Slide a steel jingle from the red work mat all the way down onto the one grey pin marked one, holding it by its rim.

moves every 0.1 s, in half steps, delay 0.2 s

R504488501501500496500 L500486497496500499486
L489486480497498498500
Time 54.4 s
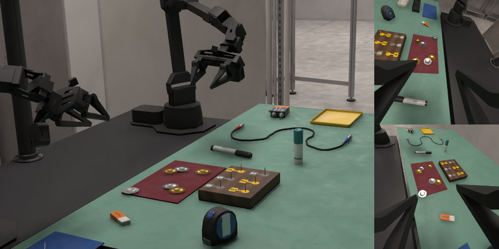C516 R449592583565561545572469437066 L506593669448566446427497568066

L474488457497496493500
L451494427500494490500
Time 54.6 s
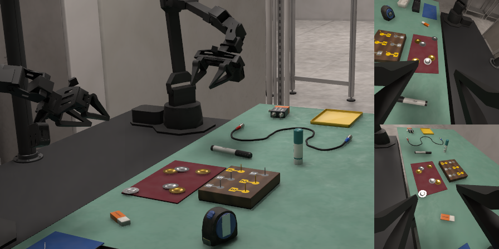C516 R449592583565561545572469437066 L506593669448566446427497568052

L433502404502496487500
L424510393505496486500
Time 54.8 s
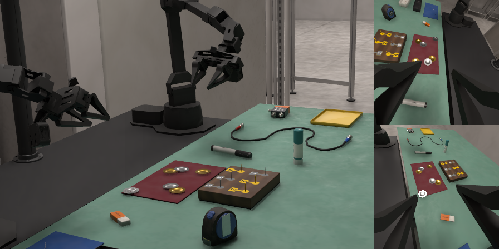C516 R449591583565561545572469437066 L504593666450567446425497566052

L423514390505494486500
L423518387505494486500
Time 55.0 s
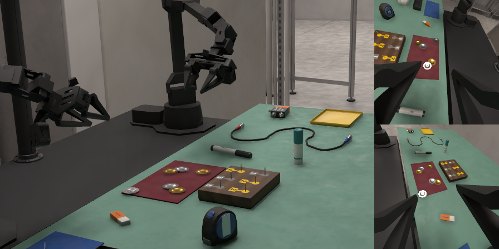C516 R449591583565561545572469437066 L499595659452570447424498565052

L424520385503494485500
L423524387502494487500
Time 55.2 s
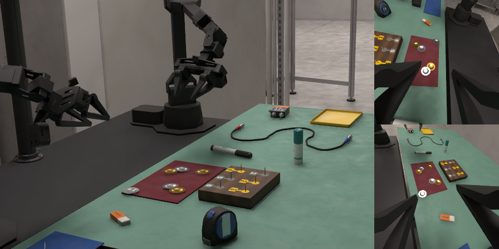C516 R449591583565561545572469437066 L492598651456573449423498563052

L425526388502496487500
L425530391504496488500
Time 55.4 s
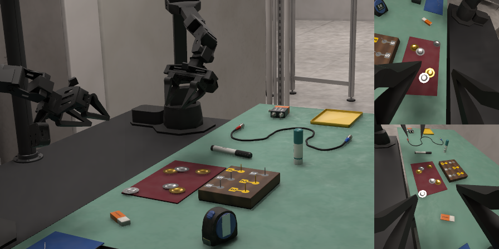C516 R449591583565561545572469437066 L487601643459576450421498562052

L427532392504494488500
L427538395504494488500
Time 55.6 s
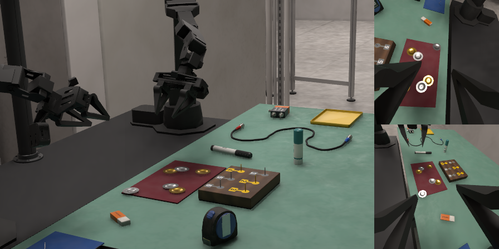C516 R449591583565561545572469437066 L481605635462579451420499561052

L429544396505496486500
L432552398505496486500
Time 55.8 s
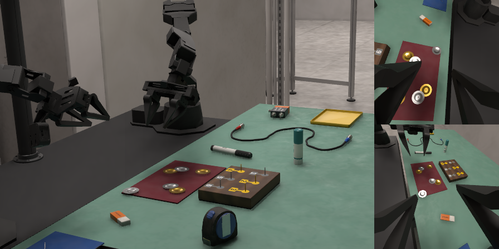C516 R449591583565561545572469437066 L474611625467582454419500558052

L436558403505496486500
L444560416504494488500
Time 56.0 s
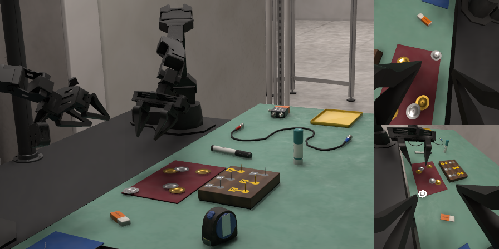C516 R449591583565561545572469437066 L470615619469584455418501557052

L454556433504494488500
L469548456502496490500
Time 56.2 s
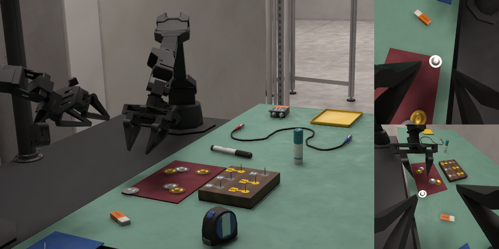C516 R449591583565561545572469437066 L465622612473587458417502556052

L483538476500498493500
L493520485
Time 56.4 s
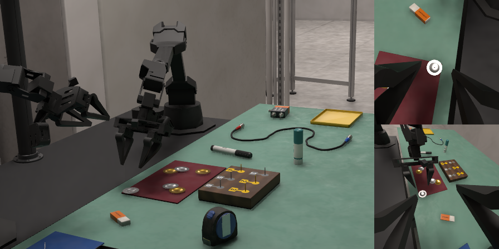C516 R449591583565561545572469437066 L461628608477589460416503555052

L498500489
L498486489494500501500
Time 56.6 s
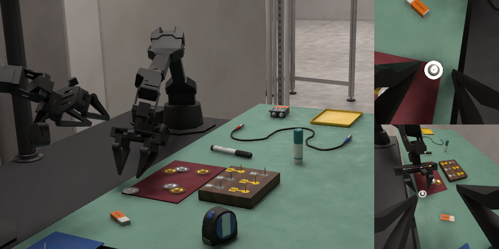C516 R449591583565561545572469437066 L460634607479590462416504555052

hold
hold
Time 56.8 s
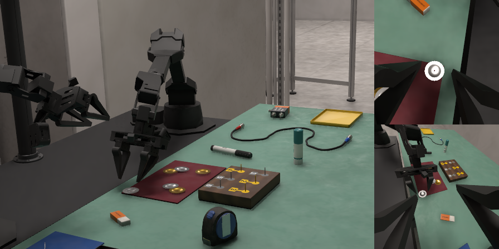C516 R449591583565561545572469437066 L460635606479590461416504554052

hold
hold
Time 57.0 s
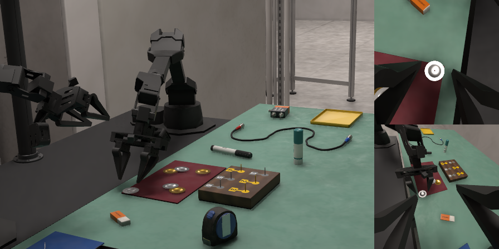C516 R449591583565561545572469437066 L460636606479590462416504554052

hold
L503492492
L510508492496498502500
L510518492
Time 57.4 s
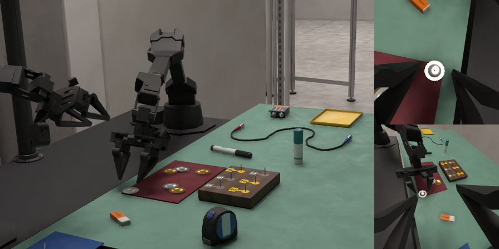C516 R449591583565561545572469437066 L460636606479590462416504554052

L512522494
L507512493
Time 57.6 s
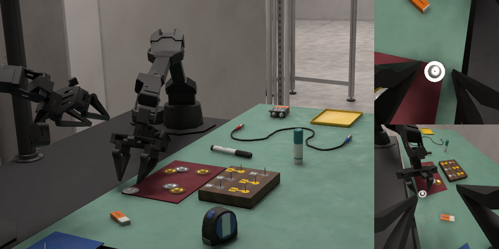C516 R449591583565561545572469437066 L460637606479590461416504554052

L505506493
L502496494496500502500
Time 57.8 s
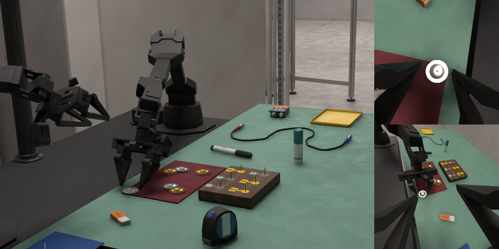C516 R449591583565561545572469437066 L461641606479590461416504554052

hold
hold
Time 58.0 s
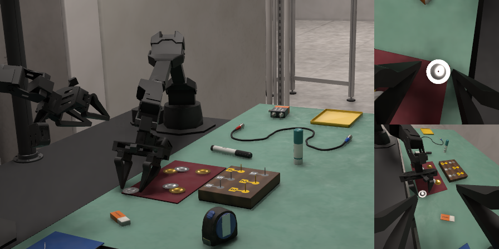C516 R449591583565561545572469437066 L461642606479590461416504554052

L502488497496498502492
hold
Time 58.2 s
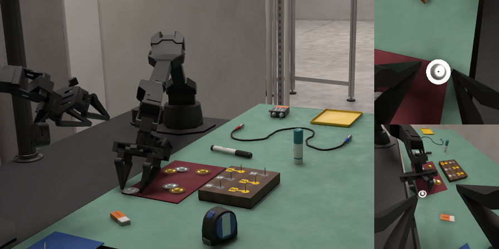C516 R449591583565561545572469437066 L461642606479590461416503554052

L500488497
hold
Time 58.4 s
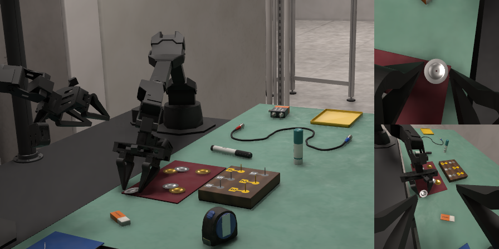C516 R449591583565561545572469437066 L462642606479590461416503553044

L500488497499500502497
hold
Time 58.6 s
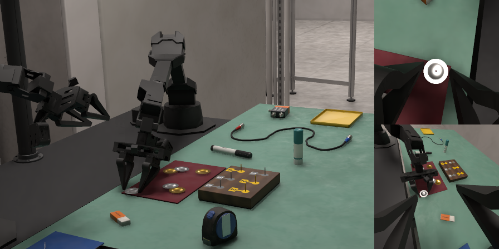C516 R449592583565561545572469437066 L462642606479589461416503553044

L498488499499500502496
hold
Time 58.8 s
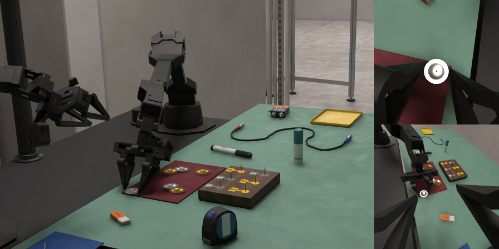C516 R449592583565561545572469437066 L462642606479589461415503553041

L498488499498500499490
hold
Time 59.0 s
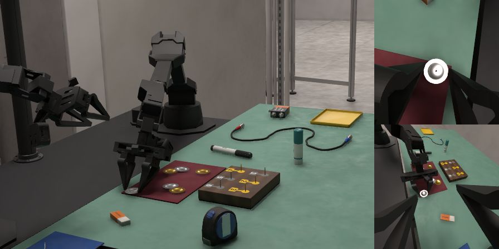C516 R449592583565561545572469437066 L462642606478589461415503553039

hold
hold
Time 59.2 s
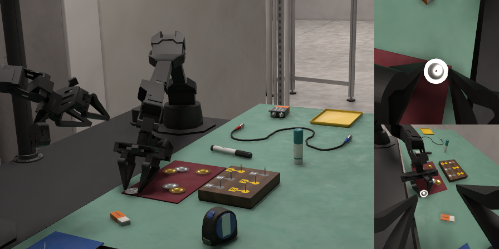C516 R449592583565561545572469437066 L462642606479589461415503553038

L505448489492500501500
L515412482486498502500
L536396487488492504500
L564382489489482502500
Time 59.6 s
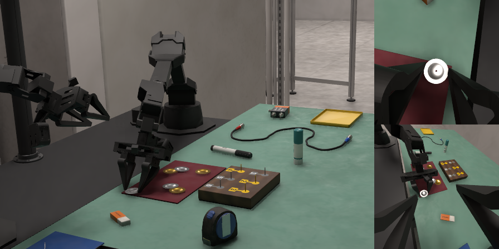C516 R449592583565561545572469437066 L462642606479589461415504553038

L595376494489476502500
L620384499490474500500
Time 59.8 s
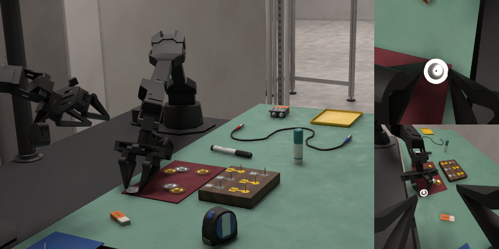C516 R449592583565561545572469437066 L463640606479590461415503553038

L637392504490474500500
L649398504492474501500
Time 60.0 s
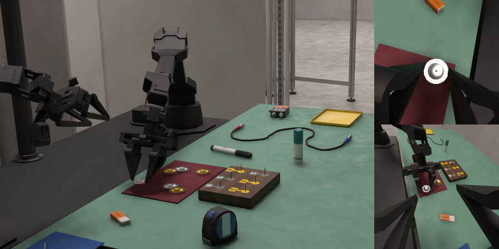C516 R449592583565561545572469437066 L468634606481589459412503548038

L649400500489474502500
L647402496487476501500
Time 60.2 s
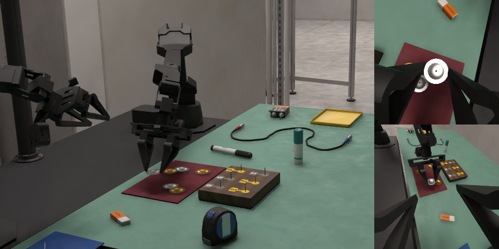C516 R449592583565561545572469437066 L478629606484589458409503542038

L647418493488476499500
L647432493491478499500
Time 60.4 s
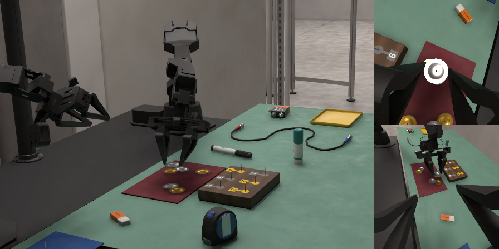C516 R449592583565561545572469437066 L490626607486589458407503536038

L646446498493478500500
L648462502496476499500
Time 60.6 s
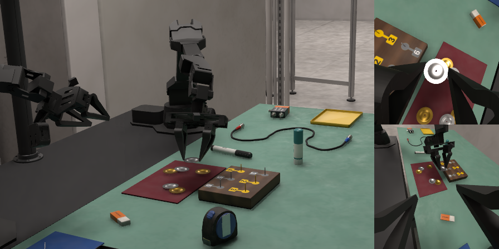C516 R449592583565561545572469437066 L501623607489589457404503529038

L647474503496476499500
L644476504494476498500
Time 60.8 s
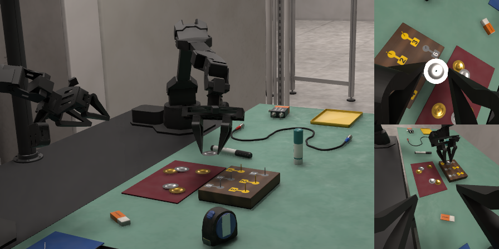C516 R449592583565561545572469437066 L513620607492589455403503524038

L628486499493476500500
L606498496493478500500
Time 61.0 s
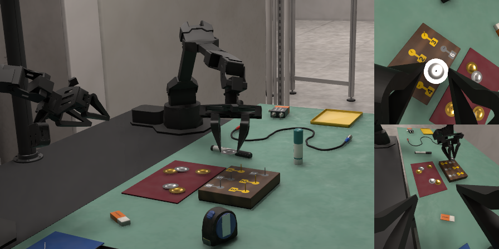C516 R449592583565561545572469437066 L527620608495589455401502516038

L569512495496484499500
L537520497
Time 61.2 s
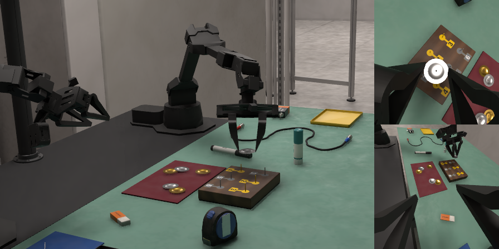C516 R449592583565561545572469437066 L535620608497589455401503511038

L515514496497498498500
L505506496
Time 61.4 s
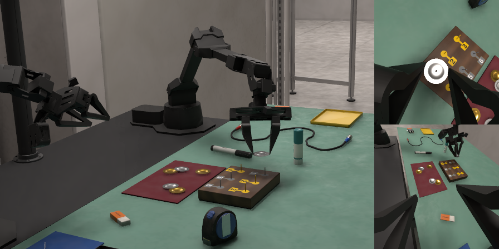C516 R449592583565561545572469437066 L543624609500590456400502505038

hold
L504492498
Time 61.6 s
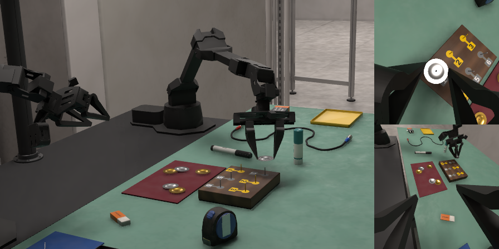C516 R449592583565561545572469437066 L543626609500589455400502504038

hold
hold
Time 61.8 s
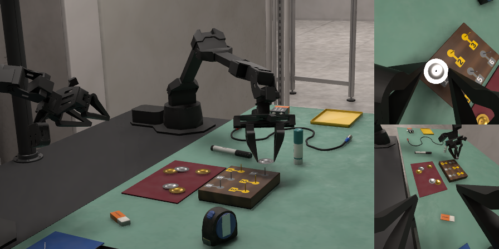C516 R449592583565561545572469437066 L543627609500589455400502504038

L504484498496500499500
hold
